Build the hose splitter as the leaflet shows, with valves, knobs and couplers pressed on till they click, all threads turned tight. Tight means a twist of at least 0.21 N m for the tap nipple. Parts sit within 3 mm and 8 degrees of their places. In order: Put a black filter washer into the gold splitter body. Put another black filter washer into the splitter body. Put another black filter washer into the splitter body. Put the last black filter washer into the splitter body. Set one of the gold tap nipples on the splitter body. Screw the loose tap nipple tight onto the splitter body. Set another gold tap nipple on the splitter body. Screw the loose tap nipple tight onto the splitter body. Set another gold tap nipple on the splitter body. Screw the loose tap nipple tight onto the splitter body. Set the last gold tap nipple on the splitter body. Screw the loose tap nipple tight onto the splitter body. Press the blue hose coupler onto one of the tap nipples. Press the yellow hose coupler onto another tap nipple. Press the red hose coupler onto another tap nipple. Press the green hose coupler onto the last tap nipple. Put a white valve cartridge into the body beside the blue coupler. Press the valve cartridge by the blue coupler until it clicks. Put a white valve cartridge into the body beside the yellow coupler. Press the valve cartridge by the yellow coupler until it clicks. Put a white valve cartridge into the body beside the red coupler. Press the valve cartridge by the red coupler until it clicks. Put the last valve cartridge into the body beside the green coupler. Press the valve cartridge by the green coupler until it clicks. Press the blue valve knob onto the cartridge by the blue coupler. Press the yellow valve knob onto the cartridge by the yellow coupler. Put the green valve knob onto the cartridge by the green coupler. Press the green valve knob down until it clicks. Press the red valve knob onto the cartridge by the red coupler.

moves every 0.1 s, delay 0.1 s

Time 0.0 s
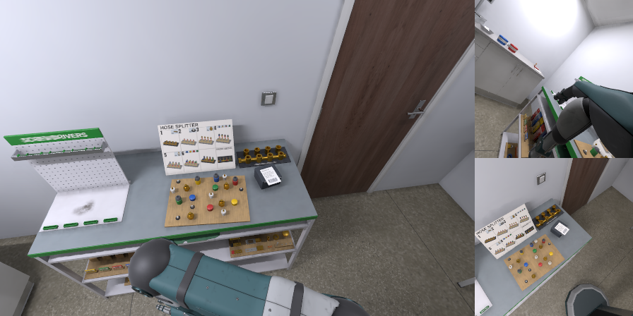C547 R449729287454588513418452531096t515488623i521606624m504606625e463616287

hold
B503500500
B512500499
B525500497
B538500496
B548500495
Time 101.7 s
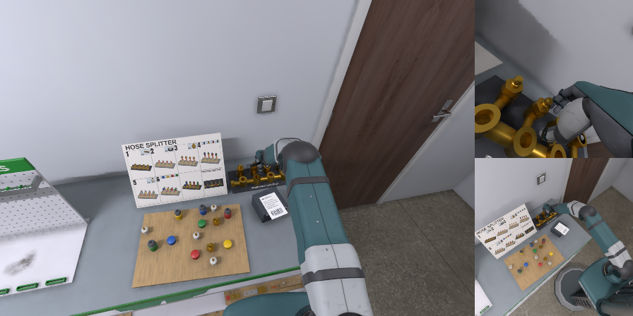C547 R528717440500600505494495600038t515520624i524571625m506574626e538608344

R474500506500496500500i500504501
R467500498501495500500
R468499495501495500500t503503500
R480500486t504505500
R496500477t502502500i500501500
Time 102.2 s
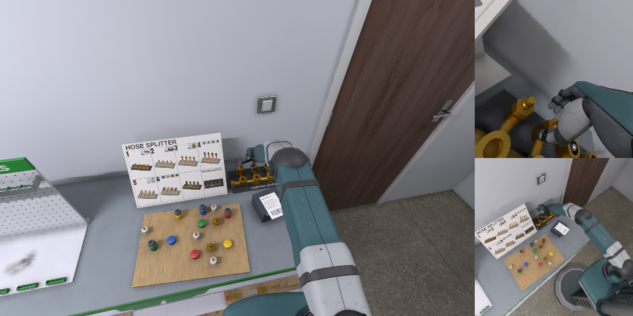C547 R517717442500600505487495599042t514517624i524573626m506574626e533609344

R514499482500502500500t500501500
R526499494500504500500
R532501502499505500500t499500500
R534502504499505500500
R523501513m499492498
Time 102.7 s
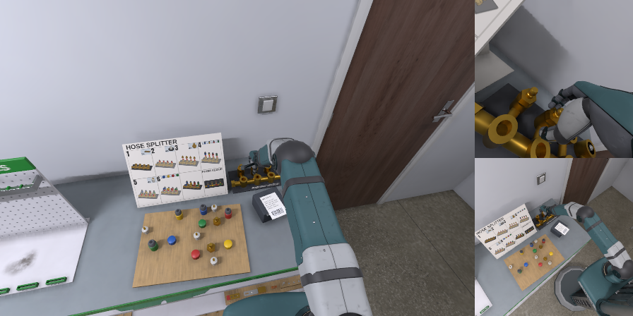C547 R525717437500600505491495599044t515520624i525579626m507578626e537603343

R509501522i499493499m500497499
R488500518500499500500m500500499
R474501506500496500500i500499500m500501500
R468500497500495500500
R469499495501495500500t505503500i500501500
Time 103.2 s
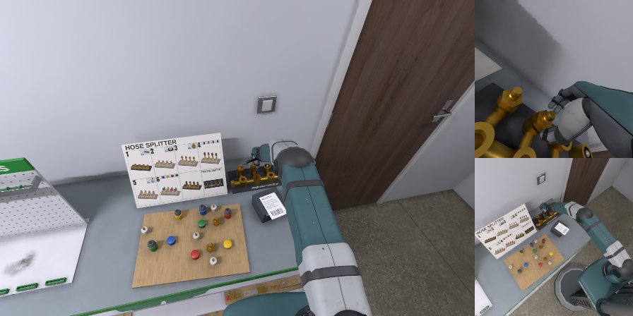C547 R523717443500600505491495599042t511516624i524573625m506574625e536610344

R480500486t505505500
R497500477t502503500
R514499482500502500500t500501500
R526500494500504500500
R532501502499505500500
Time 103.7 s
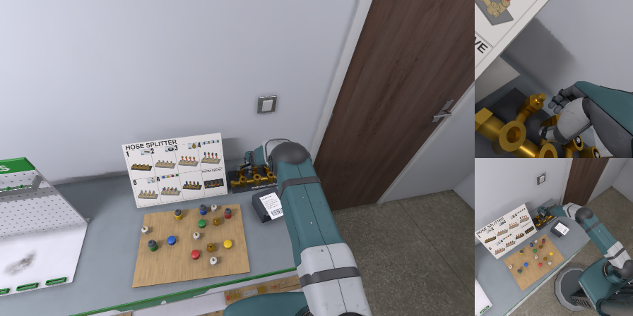C547 R517717436500600506487494599040t516520624i524574625m507575625e533604343

R535501504499506500500
R523501513m499492499
R509501522i498493500m500498500
R489501518500499500500
R480500506500497500500i500499500m500501500
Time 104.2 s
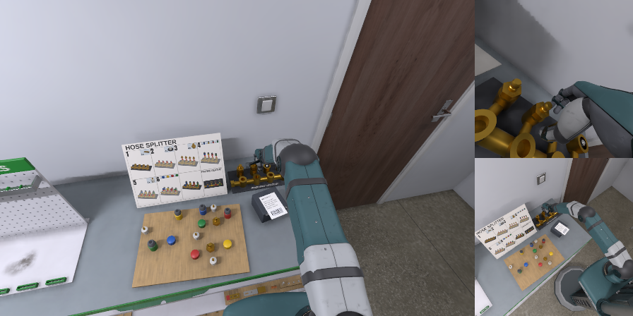C547 R528717442500600505493495600039t515520624i524575625m506573625e538608345

R484499499i500501500
R493499498
R499500494t505503500
R501500489t505504500
R501500490501500500500t504504500
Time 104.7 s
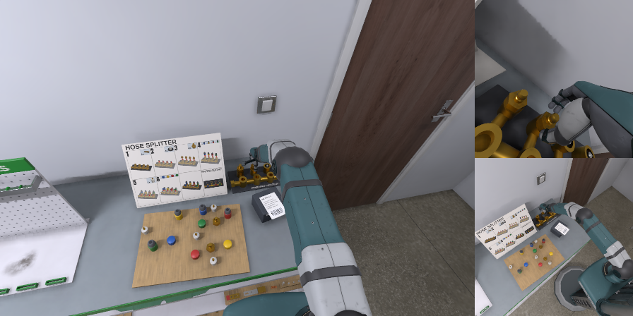C547 R522717442500600505490495599042t514517624i523574625m506574625e535609344

R500501495502499499500t500501500
R499502498502494496500
R498502499501490492500t498499500
R498500499502488490500
R498500499503487490500
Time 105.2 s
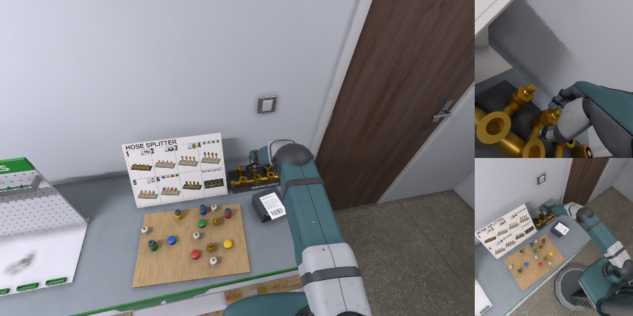C547 R522718439505600508483493598039t516520624i523574625m506574625e535606344

R498500499503487489500
R498500499503487489500
R499500499504487489500
R499501498505488490500
R499501498506488490500
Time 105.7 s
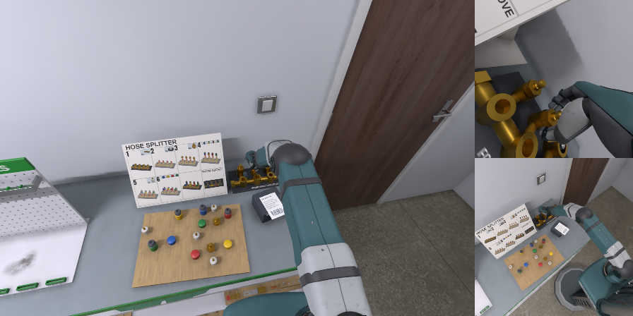C547 R522718439521596517459493591040t515519624i523574625m506574625e534606343

R499501498506488489500
R499501498507488489500
R499501498508488489500
R499501498509489489500
R499501498509490490500
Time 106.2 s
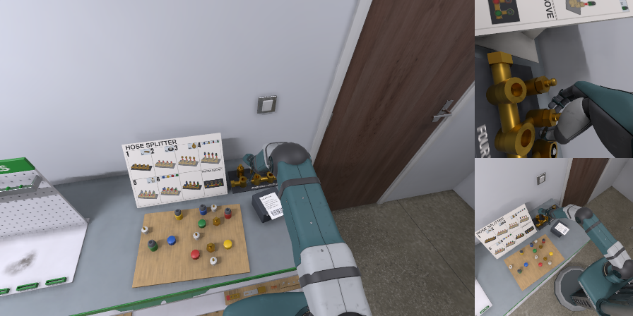C547 R522718439534588534439493579040t515519624i523574625m506574625e532605343

R500501498506494493500
hold
R500500500
hold
R500500500500500500500t500505500i500495500m500495500
hold
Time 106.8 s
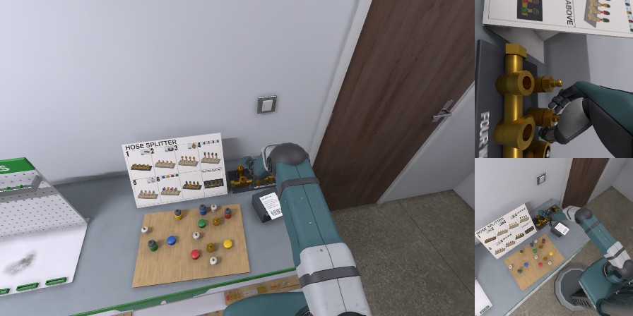C547 R522718439538581545431493572040t515519624i523574625m506574625e532605343

Rt500505500i500495500m500495500
Rt500504500i501500500m500501500
Rt500504500
Rt500504500i500501500
Rt500504500
Rt500505500
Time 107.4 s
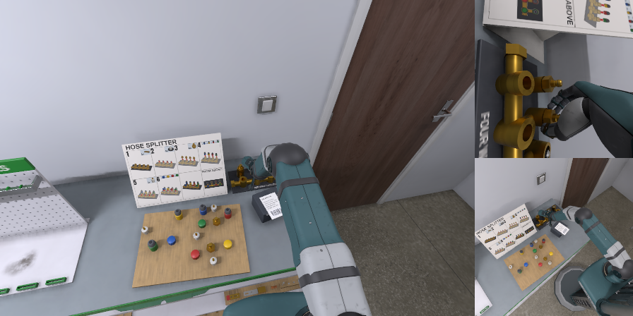C547 R522718438538581545431493572029t515529625i524572626m506573626e532605343

Rt501511497i499493498m500494498
Rt502521492i499487497m500488496
Rt503529487i498483495m499484494
Rt503529488
Rt503530487i498484495m499484494
Rt503530487
Rt503531486i498484495m500484494
R500499501499501501500t503532486i497483496m500483494
R500499501496505505500
R501498502492509509500t503534484i497483495m500482493
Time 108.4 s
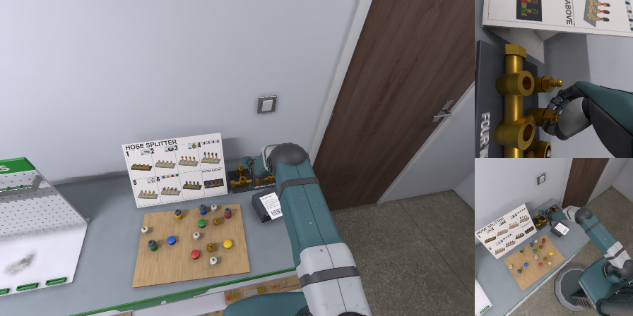C547 R522718438537583542433493574024t515531624i524568625m506570625e532605343

R502498503491512512500t504538481i497481493m500480492
R502498503491513512500
R502498503492513512500
R502498502493513512500t505539480
R503498502494514512500
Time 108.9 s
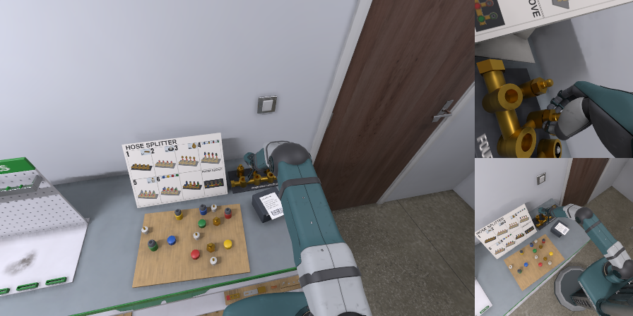C547 R522718439527594523450493586023t515531624i524567625m506570624e533605343

R503499502495514512500
R503499502496514512500
R503499502496514512500
R504499502496514512500
R504499501497514512500
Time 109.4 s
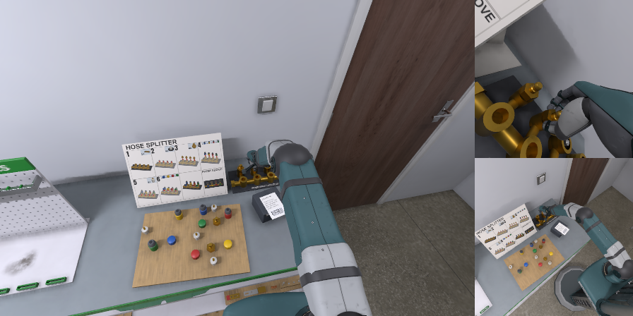C547 R522718439510599510474493596022t515532624i524566625m506570625e534606344

R504499501498515512500
R505499501499515512500
R505499501500515512500
R505499500500515512500
R506500500501515512500
